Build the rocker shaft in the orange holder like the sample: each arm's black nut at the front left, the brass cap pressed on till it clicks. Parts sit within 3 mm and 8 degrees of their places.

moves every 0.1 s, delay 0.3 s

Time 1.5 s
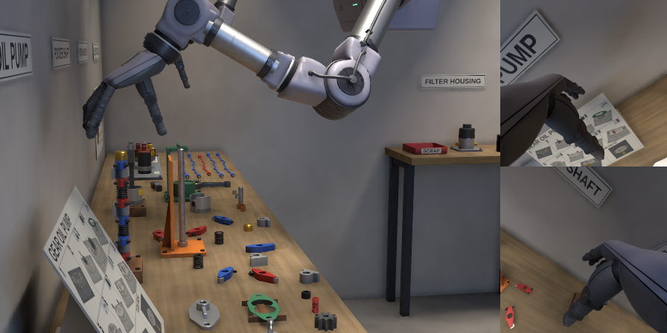C509 R442522748500600500401500486096t515488623i526605624m505606625r484606622l460602603e507417795 L447532556500600500599500514096t515512623i526395624m505394625r484394622l460398603e541516583

hold
Rm500498500
Rm500481499r501490501l500498501
Rm500456485r504458494l505476507
Rm500445462r505437467l511447495
Ri500499500m500460456r503450447l512440467
Rr501479458l507463454
Rr500496480l501490466
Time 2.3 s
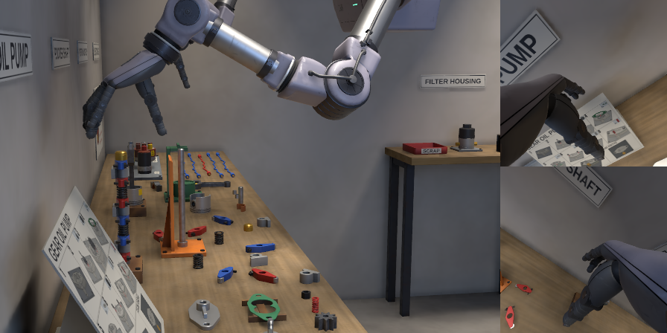C509 R442522748500600500401500486085t515488623i526605624m505572617r487576620l464586609e507417795 L447532556500600500599500514096t515512623i526395624m505394625r484394622l460398603e541516583

Ri500501500m500499494r500499493l499502485
Rm500500495r500500495l500501494
L504500501497500501500
L510500502494500502500
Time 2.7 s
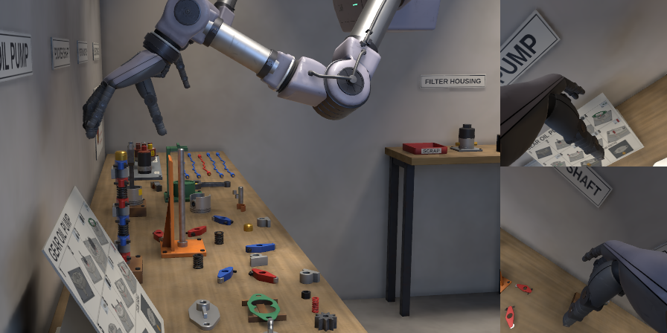C509 R442522748500600500401500486071t515488623i526604625m505543579r489539571l473537564e507417795 L447531556500600500599500514096t515512623i526395624m505394625r484394622l460398603e541516583

L519501505488501503500
L527500506482502505500
L535501509478502507500
L541501509475502508500
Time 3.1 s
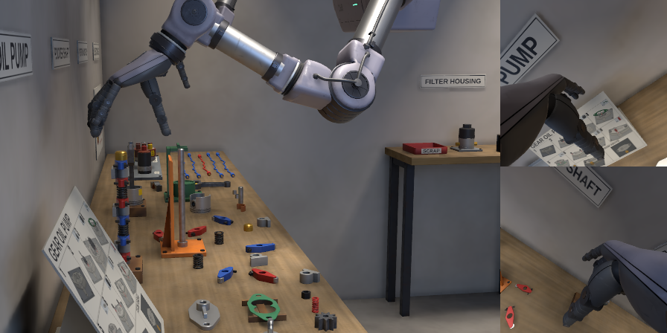C509 R442522748500600500401500486072t515488623i526605625m505543574r489540567l473538560e507417795 L451531557497600491599504514096t515512623i526395624m505394625r484394622l460398603e546520584

L543500510474502507500
L544499510474502506500
L545499510474503506500
L548499510473503505500
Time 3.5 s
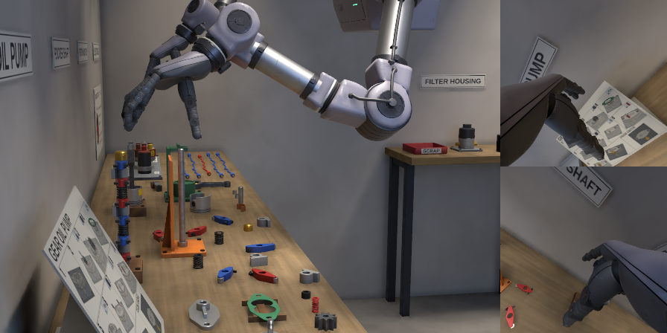C509 R442522748500600500401500486072t515488623i526605625m505543574r489540567l473538560e507417795 L465531559487591462598517508096t515512623i526395624m505394625r484394622l460398603e562527589

L548497512472504503500
L546497513472504502500
L544496514473505499500
L545496516473505496500
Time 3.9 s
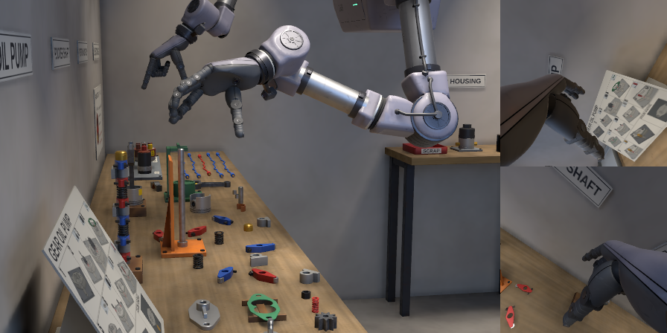C509 R442522748500600500401500486072t515488623i526605625m505543574r489540567l473538560e507417795 L484529562478569431596526496096t515512623i526395624m505394625r484394622l460398603e587533601

L542494518474506494500
L542493520474506492500
L542492521475506490500
L541490523476507489500
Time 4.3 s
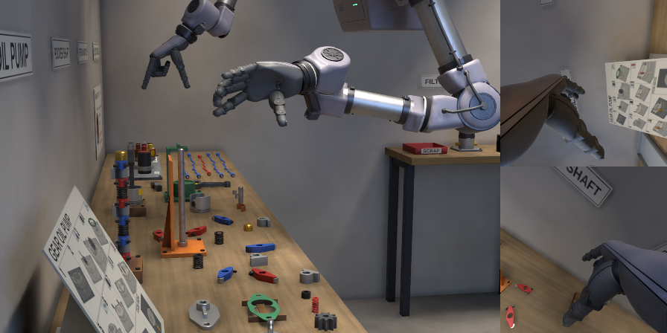C509 R442522748500600500401500486072t515488623i526605625m505543574r489540567l473538560e507417795 L504525569473534410596517477096t515512623i526395624m505394625r484394622l460398603e619525613

L539489522478507488500
L533489519482506489500
L524491515486504491500
L516494510491503494500
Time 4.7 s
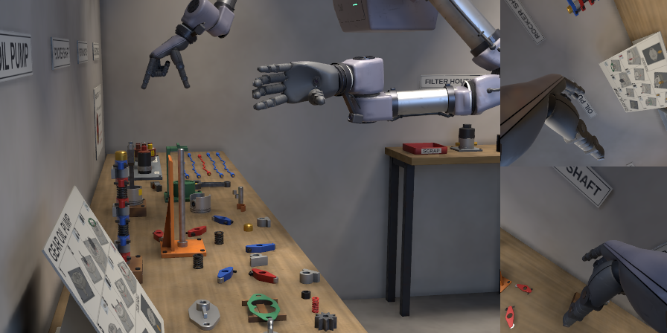C509 R442522748500600500401500486072t515488623i526605625m505543574r489540567l473538560e507417795 L520520577468509406594495467096t515512623i526395624m505394625r484394622l460398603e635513614

L508497505495502497500
L503499501
hold
hold
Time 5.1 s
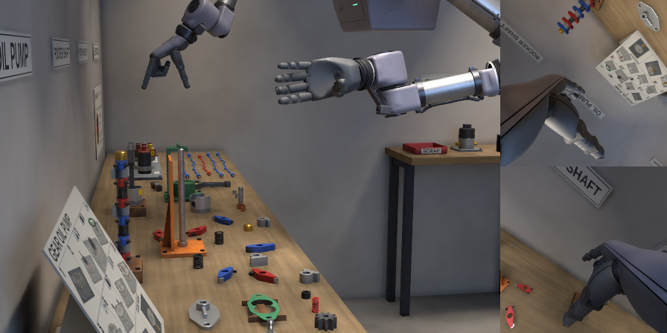C509 R442522748500600500401500486072t515488623i526605625m505543574r489540567l473538560e507417795 L529516583462497407591479464096t515512623i526395624m505394625r484394622l460398603e646500614

hold
R500500501
R499500503501500500500
R498499507502500501500
R498499513503501501500
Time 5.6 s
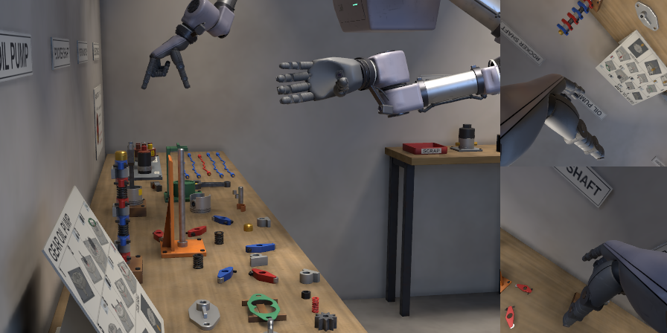C509 R442522748500600500401500486072t515488623i526605625m505543574r489540567l473538560e507417795 L529516583462496408591478464096t515512623i526395624m505394625r484394622l460398603e647499613

R498500519504501501500
R498500523505501501500
R498501528506501500500
R501502532507501499500
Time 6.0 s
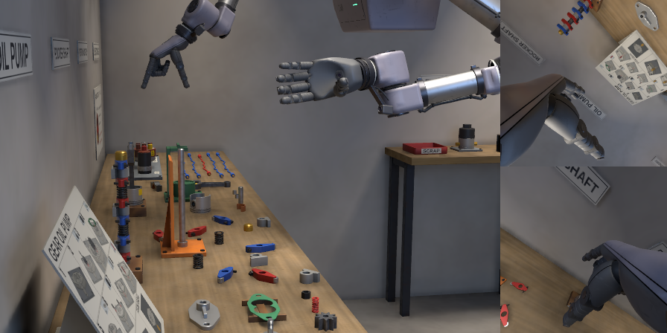C509 R441522752499600503401500486072t515488623i526605625m505543574r489540567l473538560e508418797 L529516583462496407591478464096t515512623i526395624m505394625r484394622l460398603e647499613

R504505536508501498500
R508507537508501496500
R512510539509500494500
R518514538508498492500
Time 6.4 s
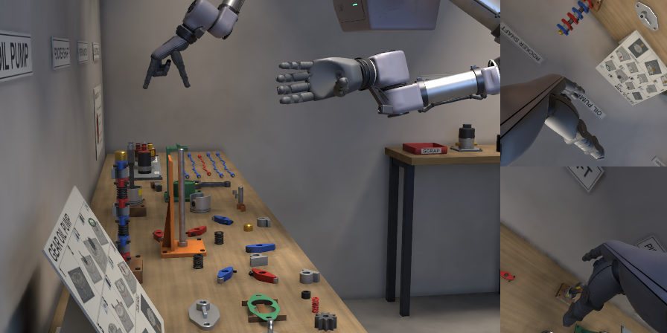C509 R441523767500599513401502488072t515488623i526605625m505543574r489540567l473538560e516424806 L529516583462496408591478464096t515512623i526395624m505394625r484394622l460398603e647499613

R523518537507497489500
R528520533507495487500
R531521528506492485500
R535524523504489484500
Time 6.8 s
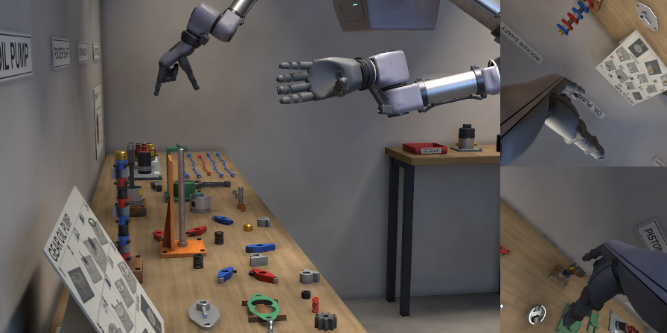C509 R449528783511596524402515487072t515488623i526605625m505543574r489540567l473538560e526434814 L529516583462496408591478464096t515512623i526395624m505394625r484394622l460398603e647499613

R538525517502486483500
R539525509499484482500
R540525501496482482500
R540525495492479483500
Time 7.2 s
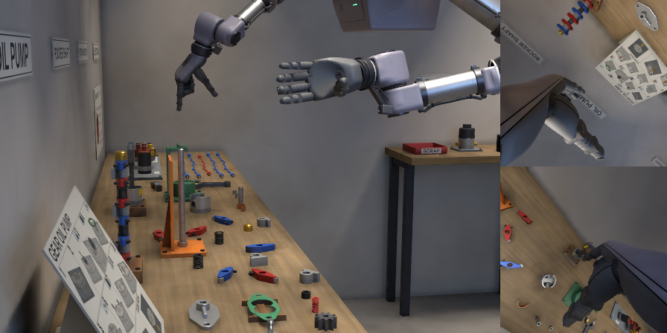C509 R464538794528590532411537474072t515488623i526605625m505543574r489540567l473538560e537448820 L529516583462496407591478464096t515512623i526395624m505394625r484394622l460398603e647499613

R540524488489477484500e520535501
R537520483487477486500e517532499
R533517479484476489500e515531497
R530515475482476492500e513531495
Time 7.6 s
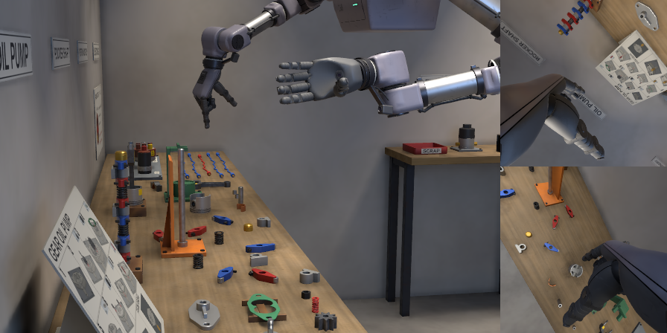C509 R481549792540586533434552446072t515488623i526605625m505543574r489540567l473538560e545461821 L529516583462496407591478464096t515512623i526395624m505394625r484394622l460398603e647499613

R527512473482477494500e513530494
R523510473481478496500e511529493
R519507473481480497500e510526491
R517505474482482499500
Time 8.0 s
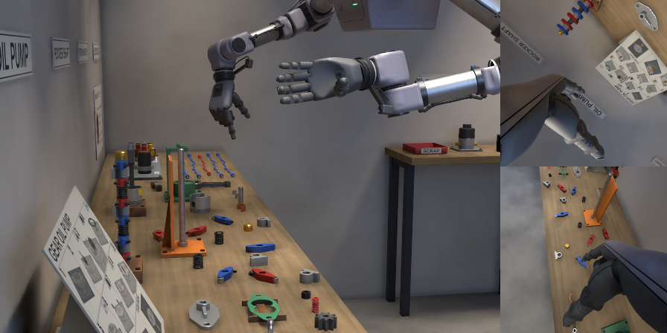C509 R495555781541588526464541416072t515488623i526605625m505543574r489540567l473538560e551474819 L529516583462496407591478464096t515512623i526395624m505394625r484394622l460398603e647499613

R513503477484484500500
R511502480486487501500
R508501483488490501500
R506500488491492501500
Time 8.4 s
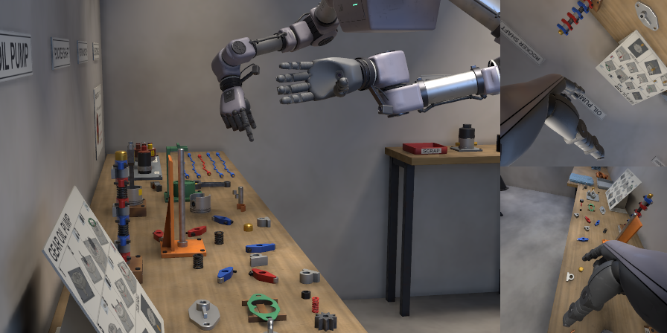C509 R502558770537592513491517402072t515488623i526605625m505543574r489540567l473538560e555484816 L529516583462496407591478464096t515512623i526395624m505394625r484394622l460398603e647499613

R504500492494495501500
R502500496497498501500
hold
hold
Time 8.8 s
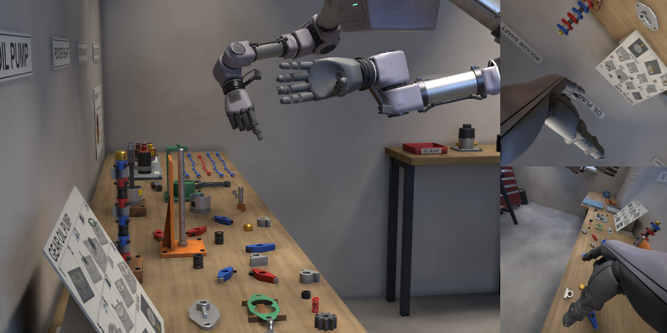C509 R504558764534594504502504400072t515488623i526605625m505543574r489540567l473538560e556489814 L529516583462496407591478464096t515512623i526395624m505394625r484394622l460398603e647499613

hold
B506502504
B518507510
B533513518
B545517524
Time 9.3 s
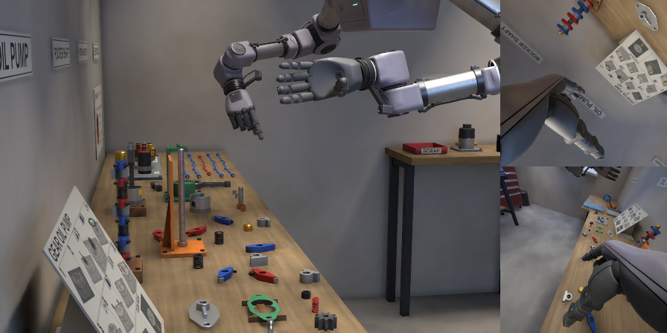C509 R505558763534594504503503400072t515488623i526605625m505543574r489540567l473538560e555488814 L529516583462496407591478464096t515512623i526395624m505394625r484394622l460398603e647499613

B554521530
B557522532
B555522531
B551520528
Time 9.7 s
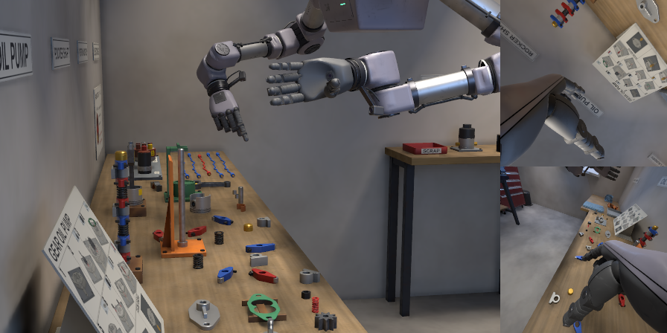C509 R486558751534594505508503400072t515488623i526605625m505543574r489540567l473538560e530488803 L521516573467496406592478469096t515512623i526395624m505394625r484394622l460398603e635499609

B543517524
B532512518
B518507510
hold
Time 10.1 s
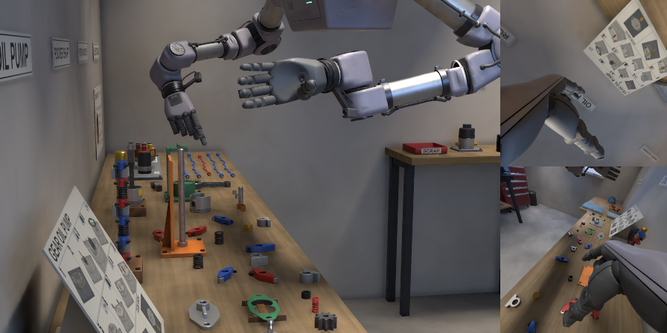C509 R462558732533594508516503401072t515488623i526605625m505543574r489540567l473538560e506488790 L511516557475496403595478477096t515512623i526395624m505394625r484394622l460398603e624499603

hold
hold
hold
hold
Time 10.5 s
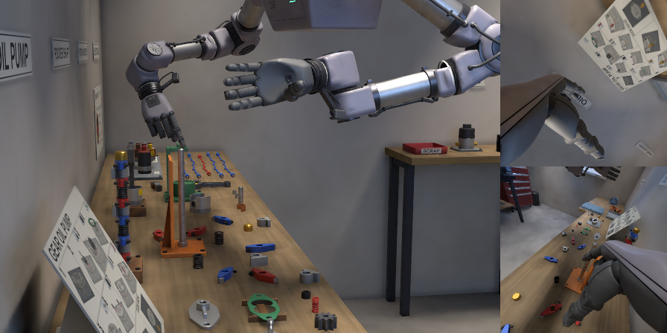C509 R452558723533594509520503402072t515488623i526605625m505543574r489540567l473538560e494488782 L507516550479496402595478480096t515512623i526395624m505394625r484394622l460398603e618499600

hold
R497510501t500503501i500497501
R493521501499501501500t500505501i499495501
R489534499498502501500
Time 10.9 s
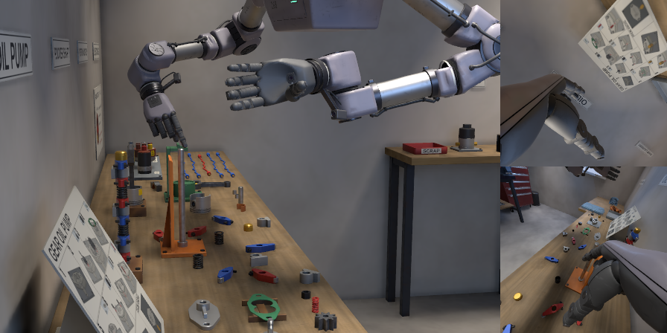C509 R452558724533594509520503402072t515488623i526605625m505543574r489540567l473538560e494488783 L507516550479496402595478480096t515512623i526395624m505394625r484394622l460398603e618499600

R485543500499502501500t500504500i500495500
R483552498499502501500t500505501i500496501
R482557497t500520502i499482502m500500498r500500498l500500498
R482556496501500500500t500503501i500498501m500500501r500500499l500500499
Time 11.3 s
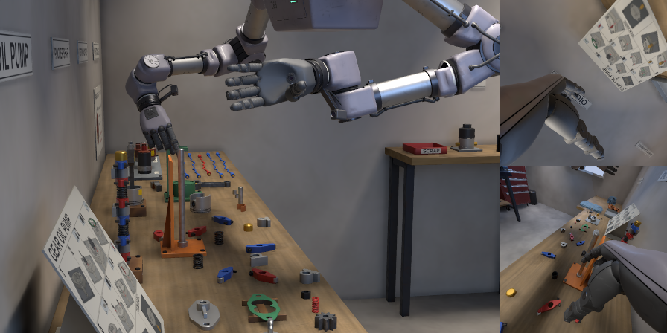C509 R448571724532595507517501402063t515493624i525599626m505543574r489540567l473538560e498506771 L507516550479496402595478480096t515512623i526395624m505394625r484394622l460398603e618499600

R482556494502499500500t500512501i499489501m500500499r500500498l500500498
R485550492502498500500t500491498i501508498m500500501r500500501l500500501
R489544491502497500500
R493533492502497500500
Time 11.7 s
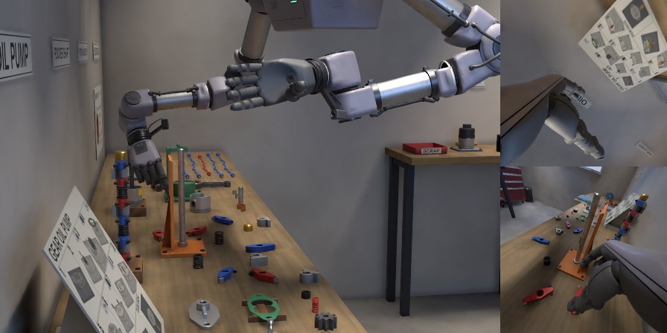C509 R440595722533594506516500401048t515503626i524590628m505543574r489540565l473538559e493524748 L507516550479496402595478480096t515512623i526395624m505394625r484394622l460398603e618499600

R497521494502498500500
R499510498t500499500
hold
R499500500
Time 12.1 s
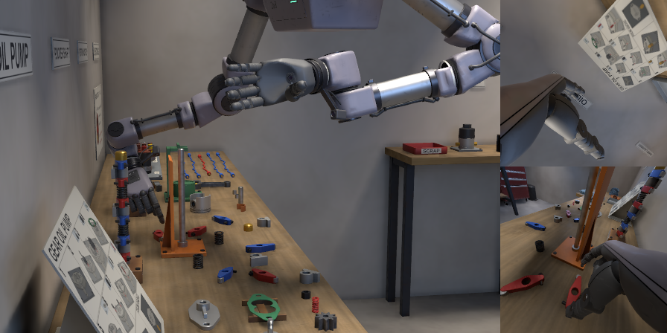C509 R437608719534594508520501402058t515497624i525596626m505543574r489540566l473538560e485528735 L507516550479496402595478480096t515512623i526395624m505394625r484394622l460398603e618499600

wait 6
R500500501
hold
hold
hold
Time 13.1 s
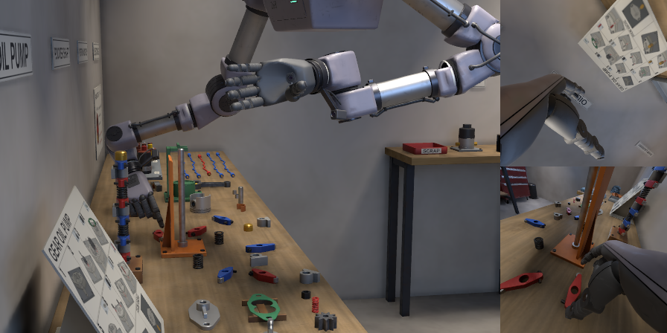C509 R437610719533594509520503402058t515496624i525596626m505543574r489540566l473538560e483528733 L507516550479496402595478480096t515512623i526395624m505394625r484394622l460398603e618499600

R500508500
R500515499
R500518498500500501500
R500517499
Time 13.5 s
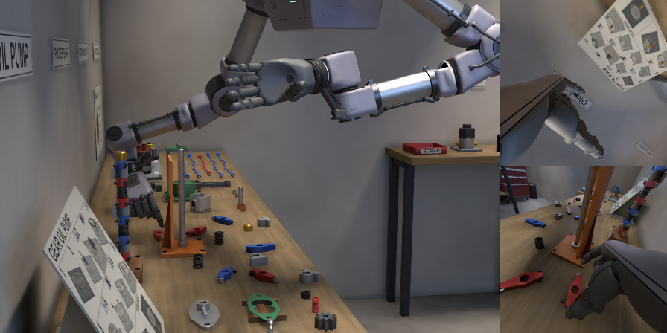C509 R437610719533594509520503402058t515496624i525596626m505543574r489540566l473538560e483528733 L507516550479496402595478480096t515512623i526395624m505394625r484394622l460398603e618499600

R500515500
R499512500t500503500i500498500
R499507501t500506500i499495500
hold
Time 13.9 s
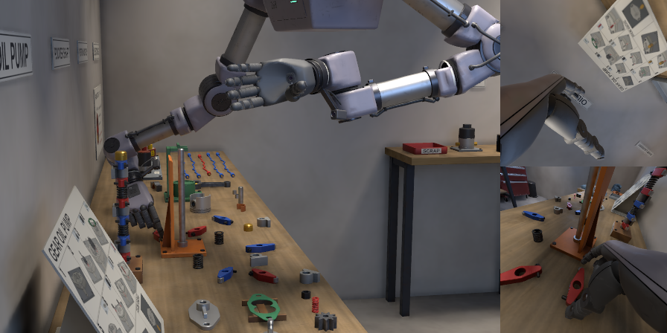C509 R437618719533594509520503402058t515496624i525596626m505543574r489540566l473538560e479528728 L507516550479496402595478480096t515512623i526395624m505394625r484394622l460398603e618499600

Rt500505500i500495500
hold
Rt500511501i499490501m500500498r500500498l500500498
Rt501517501i499484501m500500497r500500497
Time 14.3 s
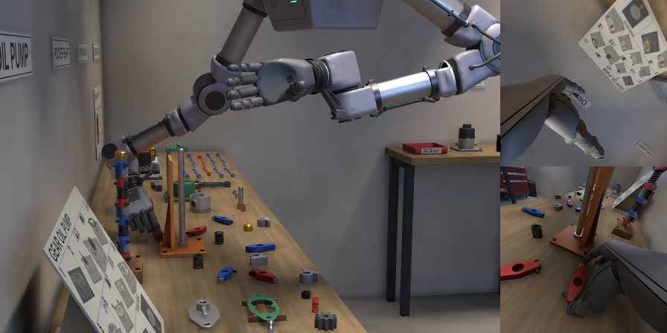C509 R437620719533594509520503402052t515501624i525592626m505543574r489540566l473538560e475527726 L507516550479496402595478480096t515512623i526395624m505394625r484394622l460398603e618499600

Rt502519500i499482500m500500497r500500497l500500497
Ri499482500m500500497r500500497
Rt502518500m500500497r500500497l500500498
Rm500500497r500500497l500500498
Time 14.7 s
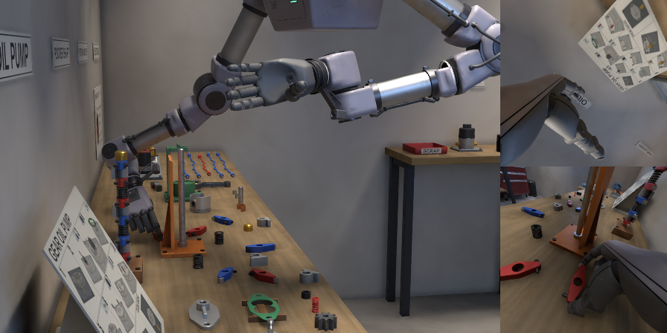C509 R437620719532594509520503402049t514503625i525591626m505544572r489540564l473538558e476527726 L507516550479496402595478480096t515512623i526395624m505394625r484394622l460398603e618499600

Rm500500497r500500497l500500498
hold
R500499500t503518500m500500497r500501497l500501498
R500490500
R500480500m500500497l500501498
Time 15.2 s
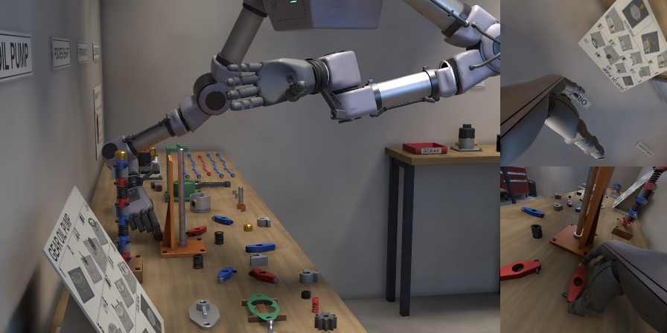C509 R437620719532594509520503402049t514503625i525591626m505544568r489540560l473538555e476527726 L507516550479496402595478480096t515512623i526395624m505394625r484394622l460398603e618499600

R501469504501500499500m500501498r500501499l500501498
R503463508503502499500
R507471518508508497500
R511484528514515494500m500501499r500501499l500501499
